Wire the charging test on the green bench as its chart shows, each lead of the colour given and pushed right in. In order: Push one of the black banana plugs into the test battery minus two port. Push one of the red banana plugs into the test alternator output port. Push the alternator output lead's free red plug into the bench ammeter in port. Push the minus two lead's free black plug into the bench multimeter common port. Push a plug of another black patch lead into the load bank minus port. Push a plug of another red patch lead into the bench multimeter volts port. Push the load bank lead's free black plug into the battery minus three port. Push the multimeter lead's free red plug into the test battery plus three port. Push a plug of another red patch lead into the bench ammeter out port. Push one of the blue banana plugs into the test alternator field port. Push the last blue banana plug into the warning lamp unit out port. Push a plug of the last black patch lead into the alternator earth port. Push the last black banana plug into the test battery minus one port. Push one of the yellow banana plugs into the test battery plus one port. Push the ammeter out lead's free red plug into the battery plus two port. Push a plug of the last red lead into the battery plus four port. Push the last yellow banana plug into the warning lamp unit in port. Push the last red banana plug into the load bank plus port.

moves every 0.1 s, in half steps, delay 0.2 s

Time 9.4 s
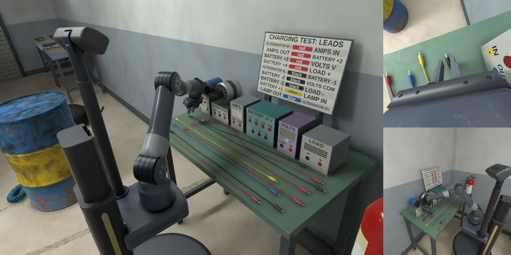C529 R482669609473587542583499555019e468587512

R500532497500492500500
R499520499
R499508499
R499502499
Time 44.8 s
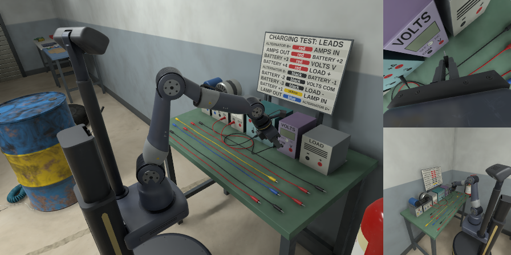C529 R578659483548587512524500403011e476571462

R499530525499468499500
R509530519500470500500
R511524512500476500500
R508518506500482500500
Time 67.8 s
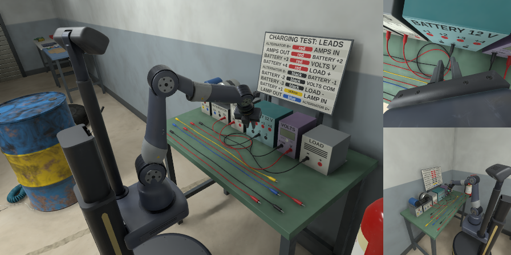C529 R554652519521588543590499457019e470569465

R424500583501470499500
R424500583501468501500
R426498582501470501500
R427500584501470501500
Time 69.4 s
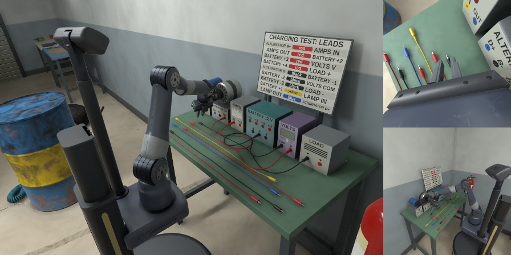C529 R496666584479587545590499543019e468576494

R500498497500500500500
hold
hold
R502504496500494500500
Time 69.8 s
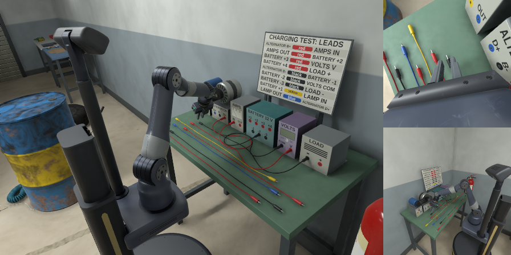C529 R496668584478587545589499545019e470577495

R502512496500488500500
R504524496500482500500
R503532495501480501500
R503534495501486501500
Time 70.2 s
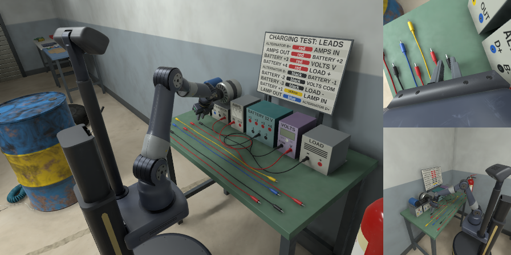C529 R496670584475587543586500551019e471578496

R502530496501492499500
R499520499
R499508499
hold
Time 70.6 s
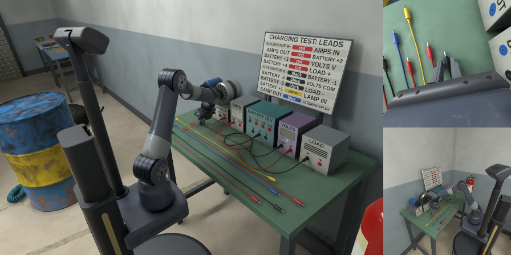C529 R497677583471587541581499558019e474581500

R500502497500500500481
hold
hold
hold
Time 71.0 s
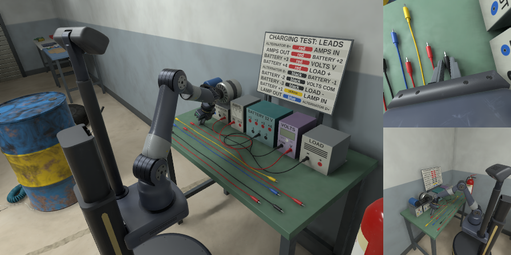C529 R497677583471586541581499559017e474582500

R500492500
R500476500500502500500
R503452495500510500500
R511430485500520500500
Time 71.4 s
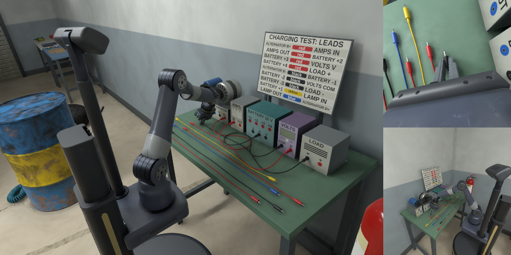C529 R497676584471587541581499558011e474582500

R523426469500530500500
R537436448500534500500
R549450435500536500500
R554456431500536500500
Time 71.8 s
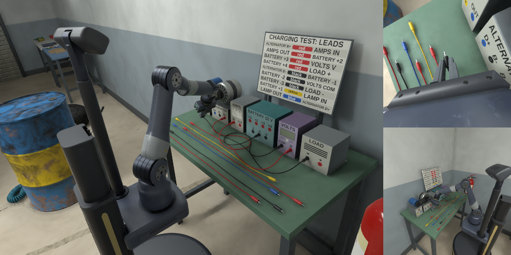C529 R500663579479587545590499543011e470576492

R557462428500538500500
R557474428500538500500
R557484425497536500500
R560492423497536500500
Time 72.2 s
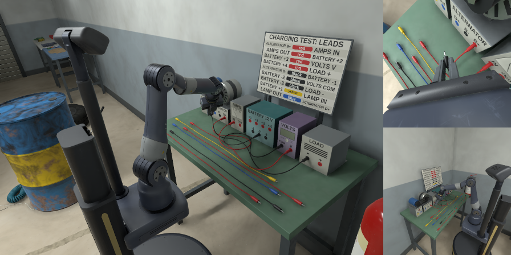C529 R512654564492586550599499516011e465570480

R561498421500536500500
R561500421500538500500
R561500421499538499500
R561500421499536499500
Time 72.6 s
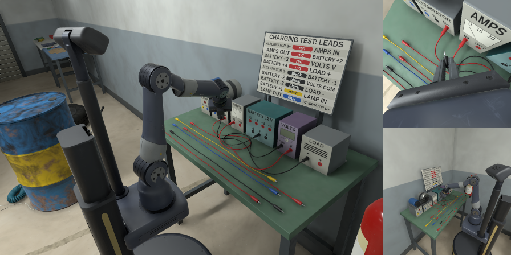C529 R525653547506586550599500489011e463568471

R561500424499536499500
R561504424500538500500
R561510427500538500500
R564518430499538499500
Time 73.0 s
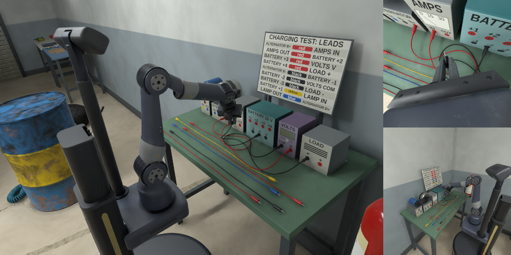C529 R537653533518587547593500465011e461567467

R565526434499536499500
R566532436500536500500
R563538447500536500500
R557546465499534499500
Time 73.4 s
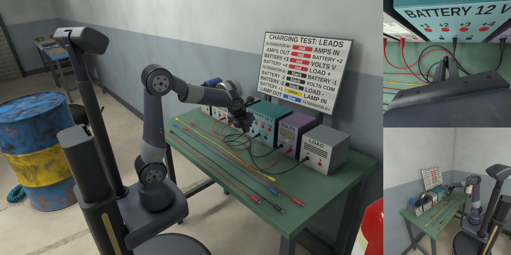C529 R553658516532587539578500437011e465568465

R545546484499530499500
R530536500499522499500
R514522506500512500500
R504510504
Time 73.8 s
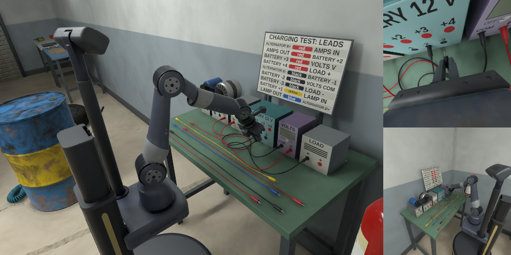C529 R564667510540587530560499420011e474570467

hold
hold
R507498505500502500500
R512498511
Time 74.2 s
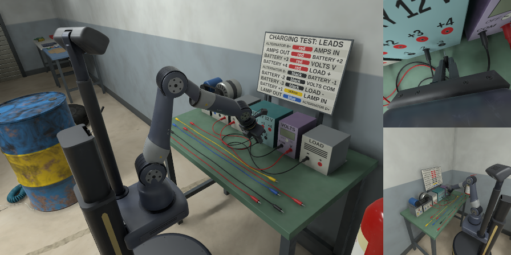C529 R566669510541587528558500418011e477572469

R516498512499502499500
R516500512
R518498514
R518498511
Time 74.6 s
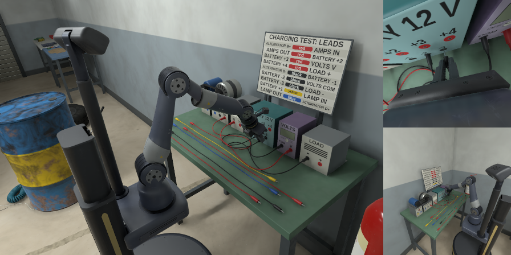C529 R568669512541587527557499418011e479573470

R519498512501500499500
R519498512
R518498511
hold
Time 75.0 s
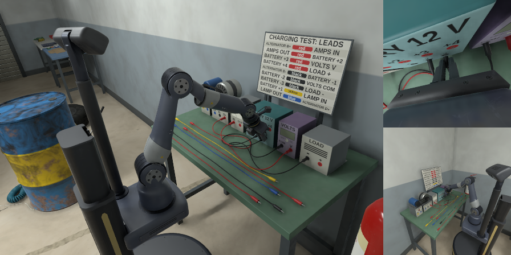C529 R571669515541587527556499417011e481574472

hold
R504498502501500499500
R500498500500500500510
R499498499500502500508
hold
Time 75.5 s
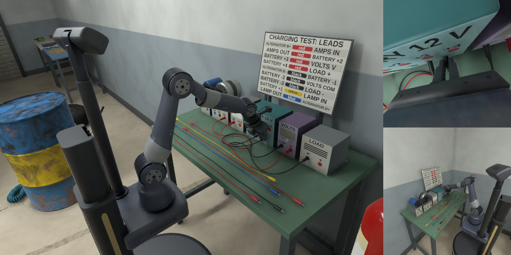C529 R572669515540588527556499417011e482574472

hold
R497496497
R492482494
R481466490500496500500
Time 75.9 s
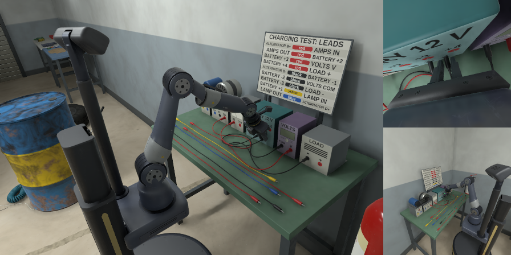C529 R572669515540588526556499417019e482574472

R465448497501486499500
R449438508501474499500
R433446536500468500500
R421462562500464500500
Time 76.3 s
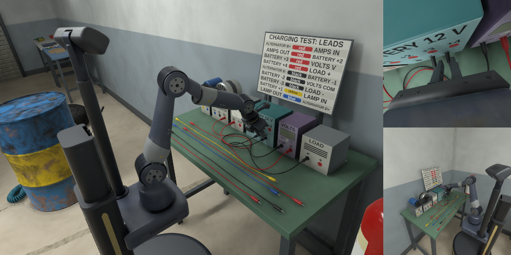C529 R568662514540587528560499420019e476571469

R418474573500462500500
R415480576500462500500
R415488576500462500500
R415494576501462501500
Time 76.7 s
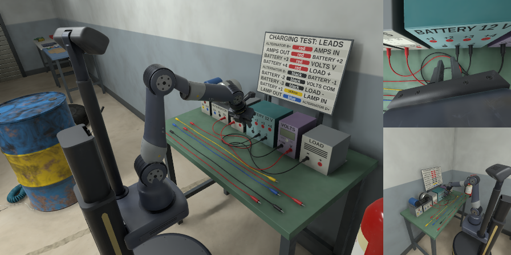C529 R552653525531587538578499438019e466568468

R415496576501462501500
R412498576501462501500
R415500573501464501500
R415500576501464501500
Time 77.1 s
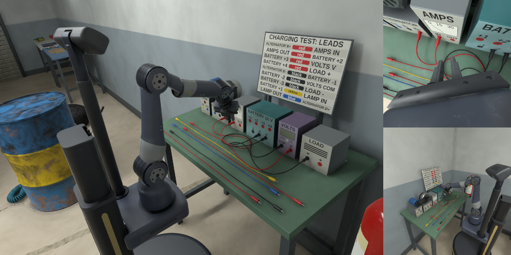C529 R533652542520587545593498463019e461567469

R416500577500462500500
R415502576500462500500
R416508575501464501500
R416514575501464501500
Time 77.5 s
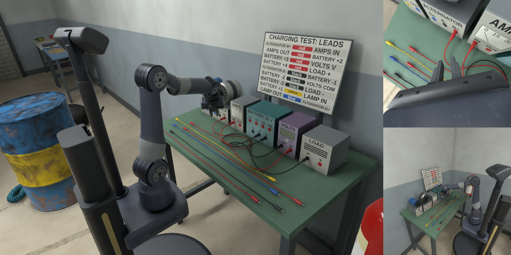C529 R516652556508587548599499486019e459567473

R418520573501462501500
R422528569501464501500
R431542561503464500500
R446552548503464500500
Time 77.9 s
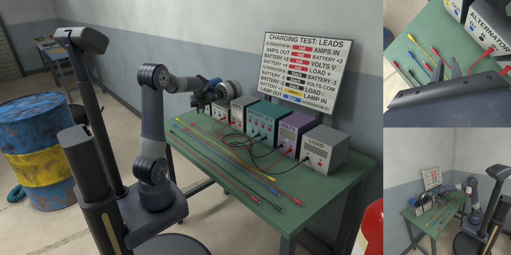C529 R496654575493587548598499517019e460570481

R469552528501472501500
R490542509501482501500
R497522500
hold
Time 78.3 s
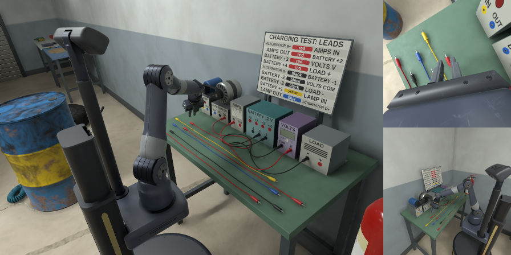C529 R484665585481587545591499541019e463574493

R500498497
hold
hold
hold
hold
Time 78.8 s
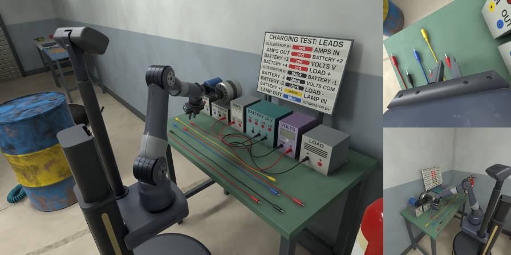C529 R484668586479587545590499544019e464575494

R502498496
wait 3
R500506497500494500500
R499514499500488500500
R499524499500482500500
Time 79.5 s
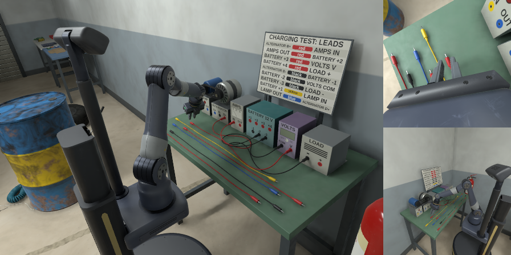C529 R484668585479587545590499544019e464575494

R499532499500480500500
R500534500500486500500
R500532497
R500520497
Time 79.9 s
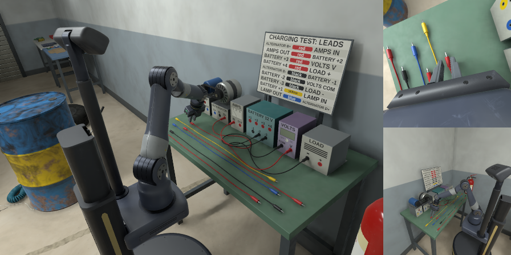C529 R484673585473587542584499555019e467578498

R500508497
R500502500500500500481
hold
hold
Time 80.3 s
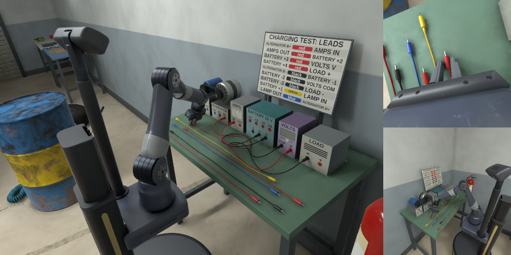C529 R484677585472587541582499557019e468579500

hold
R501500499
R501486499
R503466497500502500500
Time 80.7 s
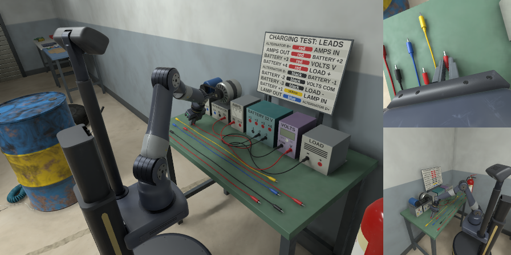C529 R484677585472587541582500557011e468579500

R508440491500514500500
R517426480500526500500
R533430459500532500500
R551442443500536500500
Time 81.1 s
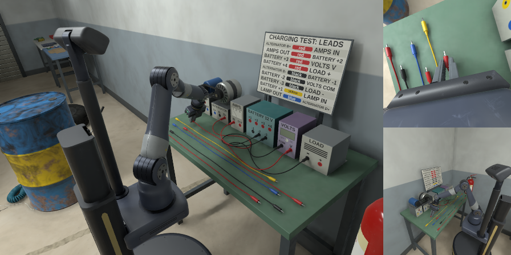C529 R485671585474587542585500553011e466577496

R562450434500538500500
R563458433500536500500
R565468431500536500500
R565478429500536500500
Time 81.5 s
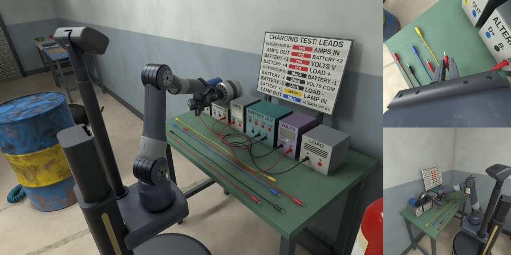C529 R495658574486587548596500529011e462570483

R567486427500536500500
R568492426499538499500
R569496427499538499500
R568496426499536499500
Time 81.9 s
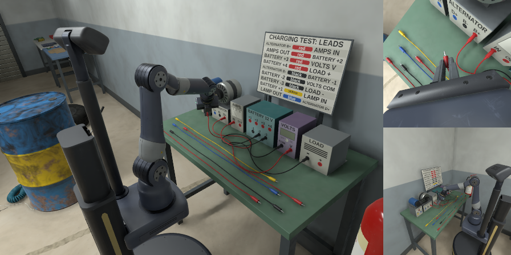C529 R509652559499586550600500502011e459567472

R572496425499536499500
R569498425500536500500
R571498426500538500500
R571496429499538499500
